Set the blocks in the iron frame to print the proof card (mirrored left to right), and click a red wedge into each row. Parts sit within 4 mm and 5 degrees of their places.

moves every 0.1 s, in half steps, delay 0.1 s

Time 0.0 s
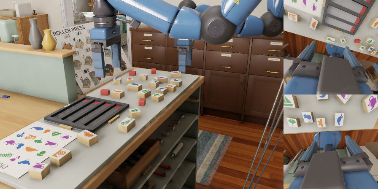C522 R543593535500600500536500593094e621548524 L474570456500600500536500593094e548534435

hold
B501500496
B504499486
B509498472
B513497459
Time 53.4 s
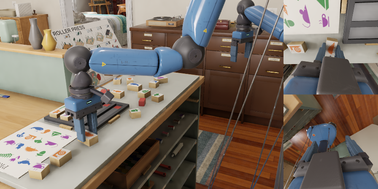C522 R614597579500600500580500560094e659560517 L458612434500600500565500576033e534557458

L496464519500514500500
L493458537500526500500
L489466563500544500500
L484482587500562500500
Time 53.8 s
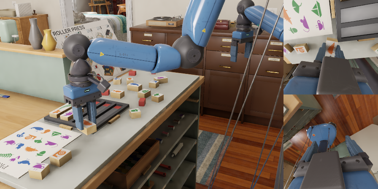C522 R614597579500600500580500560094e659560517 L457605440500600500576500565033e533557460

L479492601500572500500
L478498607500576500500
L478500610500578500500
L479500608502578501500
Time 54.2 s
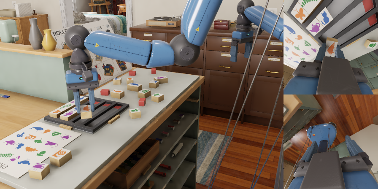C522 R614597579500600500580500560094e659560517 L452603462500600499599500515033e532557465

L481498602503574500500
L483498593501566498500
L486498571500550500500
L490502545502532501500
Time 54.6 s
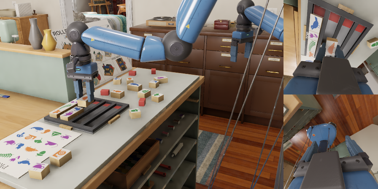C522 R614597579500600500580500560094e659560517 L448603484501600499593499462033e527555472

L495506521502516501500
L500512507
L500514500
L501516498
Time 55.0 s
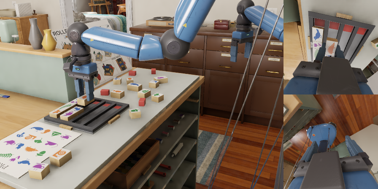C522 R614597579500600500580500560094e659560517 L447605489500600500588500452033e525554474

L501512498
L500508500
hold
hold
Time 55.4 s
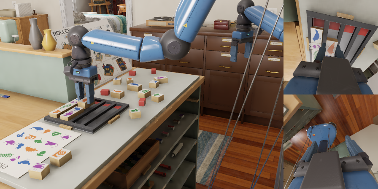C522 R614597579500600500580500560094e659560517 L447608488500600500588500452033e526554474

hold
L501502496
L497508493
L497516493
L497516493
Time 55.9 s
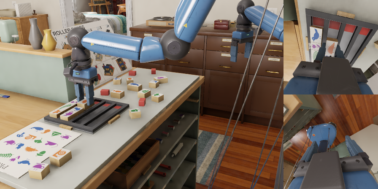C522 R614597579500600500580500560094e659560517 L447609487500600500588500452033e526554474

L496510492
L496504492500500500510
L497500493500500500506
hold
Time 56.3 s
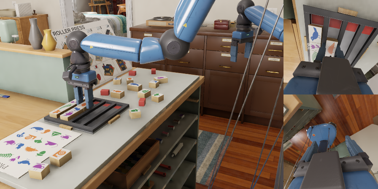C522 R614597579500600500580500559094e659560517 L446611486500600500588500452033e525554474

L498500496
L498498499
L500490500
L502480501
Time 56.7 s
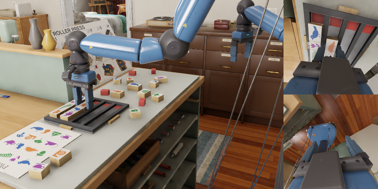C522 R614597579500600500580500560094e659560517 L446611486500600500588500453039e525554473

L502472501
L506470499500498500506
L516480494500492500500
L534494490500482500500
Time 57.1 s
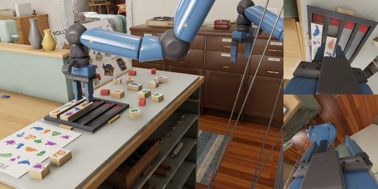C522 R614597579500600500580500560094e659560517 L447605486500600500589500454039e525554473

L560498484500468500500
L582498478500456500500
L597500474500450500500
L603500473501448498500
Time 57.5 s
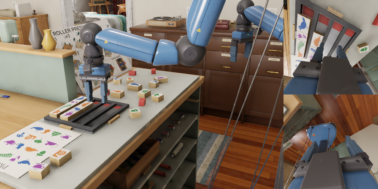C522 R614597579500600500580500560094e659560517 L461605482499600500598501479045e537559471

L602500474501448498500
L599502475498448499500
L585502477498454499500
L567502482501464498500
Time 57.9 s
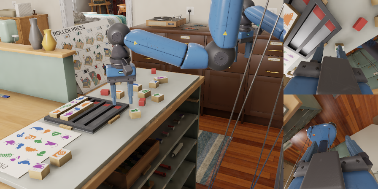C522 R614597579500600500580500560094e659560517 L484605476500600500598500519045e559562468

L543504489501478498500
L521506495500490500500
L506506499498496499500
L500506500
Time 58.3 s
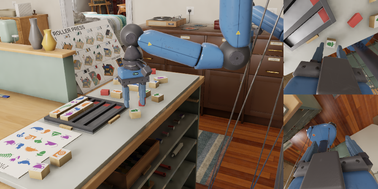C522 R614597579500600500580500560094e659560517 L492605474499600500594500533045e570562467

L498504499
hold
hold
hold
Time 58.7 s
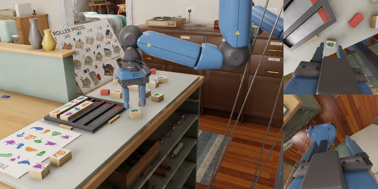C522 R614597579500600500580500560094e659560517 L492606474500600500594500533045e570562467

L501512498
L502524497
L501530498
L500528500502500501479
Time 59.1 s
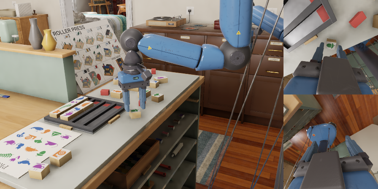C522 R614597579500600500580500560094e659560517 L492610473500600500594500533045e571562467

L500516500
hold
hold
hold
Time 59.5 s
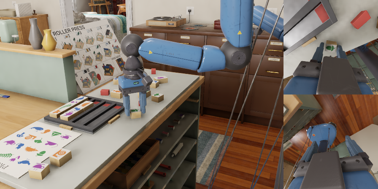C522 R614597579500600500580500560094e659560517 L492613473500600500594500533041e571562467

hold
L500498500
L496488502500496500500
L492478504500488500500
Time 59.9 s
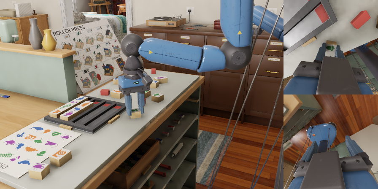C522 R614597579500600500580500560094e659560517 L492612473500600500594500534033e571562467

L483466510500472500500
L473458517498454499500
L463466525498438499500
L456480527500426500500
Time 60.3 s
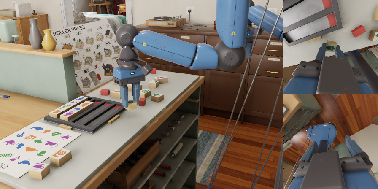C522 R614597579500600500580500560094e659560517 L487605476500600500582500558033e566562467

L453492528502422501500
L453498528503420500500
L453498531500420500500
L453498531500420500500
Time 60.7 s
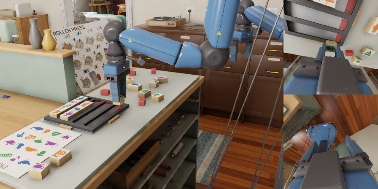C522 R614597579500600500580500560094e659560517 L477603483500600500535500594033e555562469

L453500531500420500500
L453500528500420500500
L453498528502420501500
L453498528502420501500
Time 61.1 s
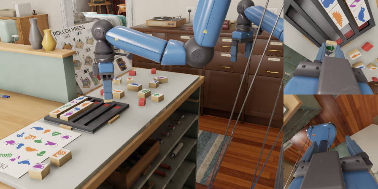C522 R614597579500600500580500560094e659560517 L466603489500600500474500597033e544560472

L453500531500420500500
L456500530500422500500
L461498524500434500500
L470500518500448500500
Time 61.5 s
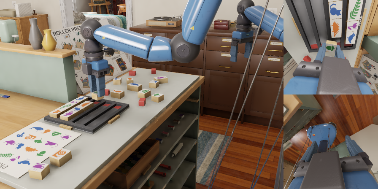C522 R614597579500600500580500560094e659560517 L456603496501600500425500566033e533557475

L482506512500466503500
L491512506500484503500
L499514502500494500500
L500514500
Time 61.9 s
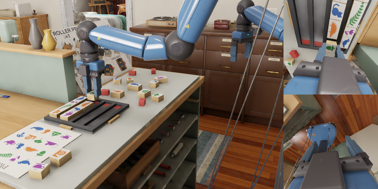C522 R614597579500600500580500560094e659560517 L453605498500600500412500548033e529556477

L500510500
L500508500
hold
hold
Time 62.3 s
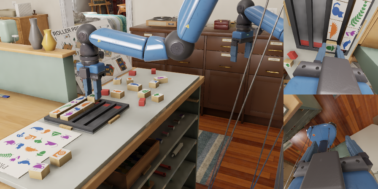C522 R614597579500600500580500560094e659560517 L453608498500600500412500548033e529556477

hold
L501504498
L500512497
L496516495
L495516494
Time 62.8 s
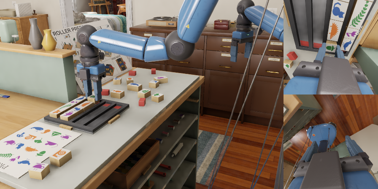C522 R614597579500600500580500560094e659560517 L453609498500600500412500548033e529556477

L496512492
L496504492500500500510
L499500494500500500506
hold
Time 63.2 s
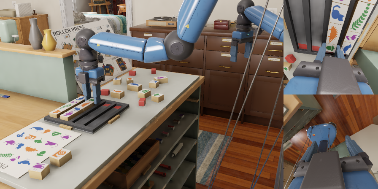C522 R614597579500600500580500560094e659560517 L452611497500600500412500548033e529555476

hold
L498498499
L500490500
L500480500
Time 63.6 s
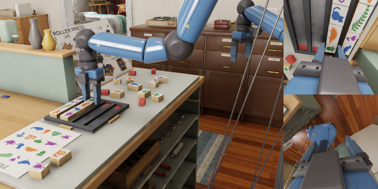C522 R614597579500600500580500560094e659560517 L452611496500600500412500548039e529555476

L502472501
L502468504500498500506
L505478521500496500500
L511492540500494500500
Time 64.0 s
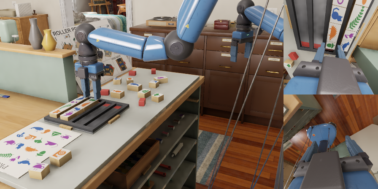C522 R614597579500600500580500560094e659560517 L452606496500600500412500547039e529555476

L519498570500488500500
L526500595500484500500
L530500610500482500500
L531500615500480500500
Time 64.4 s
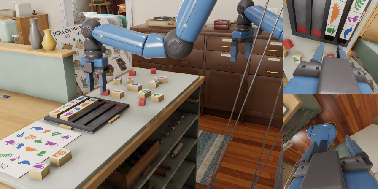C522 R614597579500600500580500560094e659560517 L456605511500600500408500540045e529555481

L529498617500480500500
L531498615500480500500
L532498614503480500500
L531500611503480500500
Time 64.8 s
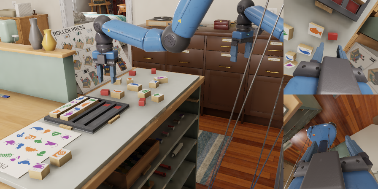C522 R614597579500600500580500560094e659560517 L462605537500600499403500525045e528552492

L526500597500482500500
L520500578500486500500
L514502549503492500500
L506504522503496500500
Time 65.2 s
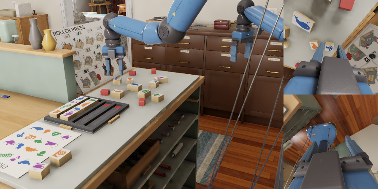C522 R614597579500600500580500560094e659560517 L468605558500600499401500512045e526547503

L501504506
L500504500
L501504498
hold
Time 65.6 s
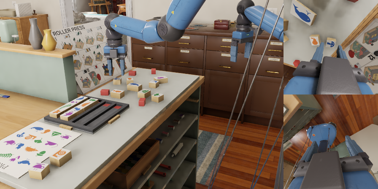C522 R614597579500600500580500560094e659560517 L469606561500600500401500510045e525546504

L500500500
hold
L500500500
L500512500
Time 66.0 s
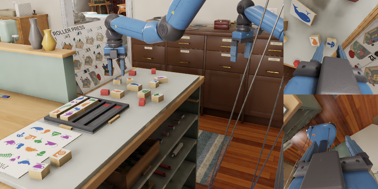C522 R614597579500600500580500560094e659560517 L469606561500600500401500510045e526546504

L500524500
L501528498
L500526500500500500479
L500516500
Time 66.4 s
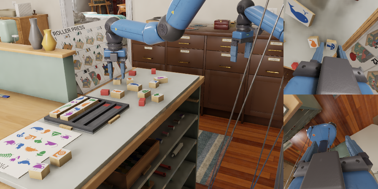C522 R614597579500600500580500560094e659560517 L469611561500600500401500510045e525546504

hold
hold
L501500498
hold
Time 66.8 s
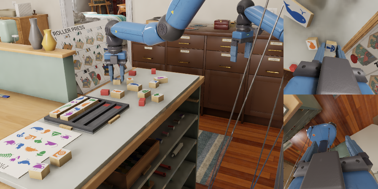C522 R614597579500600500580500560094e659560517 L469613561500600500401500510034e525546505

L500498497
L497490493
L497478483500502500500
L491464457500506500500
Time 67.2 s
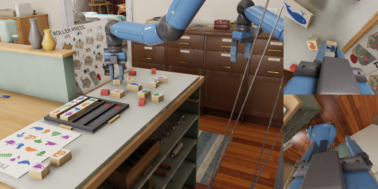C522 R614597579500600500580500560094e659560517 L469612561500600500401500510033e525546504

L484458430500508500500
L480466404500510500500
L476480389500512500500
L475492381497514500500
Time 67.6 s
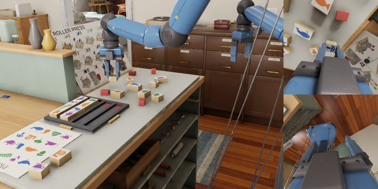C522 R614597579500600500580500560094e659560517 L466604546500600501401500516033e528551495

L473498380497514500500
L472500381500514500500
L473500380500514500500
L473500380497514500500
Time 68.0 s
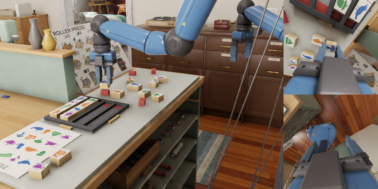C522 R614597579500600500580500560094e659560517 L460603520500600501404500526033e531555484

L475500381497514500500
L473500383500514500500
L473500380500512500500
L475500381497512500500
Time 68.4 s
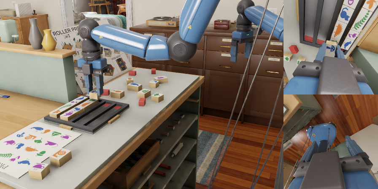C522 R614597579500600500580500560094e659560517 L454603493500600501407500537033e531556475

L474500385497514500500
L477506402500512500500
L481512423500508500500
L488516452497506500500
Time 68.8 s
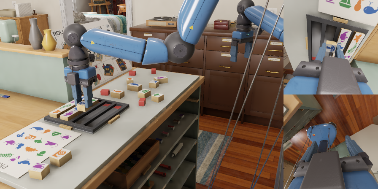C522 R614597579500600500580500560094e659560517 L449604469500600501411500545033e528555468

L495514477
L497510493
L500506500
hold
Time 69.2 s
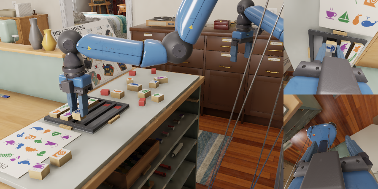C522 R614597579500600500580500560094e659560517 L447607462500600500412500548033e526555466

hold
L500500500
hold
L500502500
L498506499
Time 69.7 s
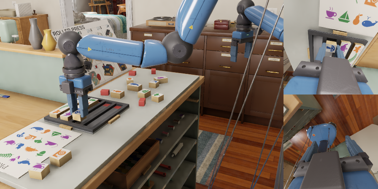C522 R614597579500600500580500560094e659560517 L447607462500600500412500548033e526555466

L498510496
L497514493
L497516493
L496512492
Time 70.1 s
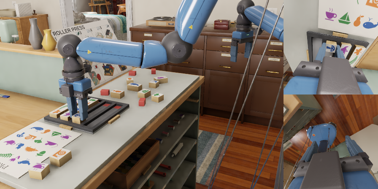C522 R614597579500600500580500560094e659560517 L446610461500600500412500548033e526555466

L496504492502500501510
L498500496502500501506
L498500496
hold
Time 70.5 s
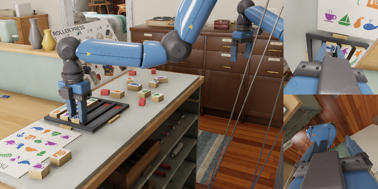C522 R614597579500600500580500560094e659560517 L446611460500600501412500548038e525554465

hold
L500490500
L502480501
L502472501
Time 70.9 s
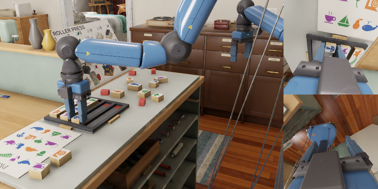C522 R614597579500600500580500560094e659560517 L445610459500600500412500548039e525554465

L501468496500500500506
L500478480
L498492462
L498500434
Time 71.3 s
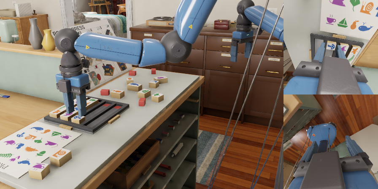C522 R614597579500600500580500560094e659560517 L446605457500600500412499548039e525554464

L498500410
L498498396
L499498388
L499500388
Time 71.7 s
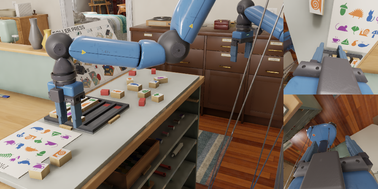C522 R614597579500600500580500560094e659560517 L445605436500600501412499548045e523553458

L498500393
L498500407
L498500427
L498502454
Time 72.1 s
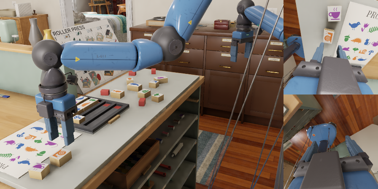C522 R614597579500600500580500560094e659560517 L445605414500600501412499548045e518548448

L499504477
L500504493
L500504500
hold
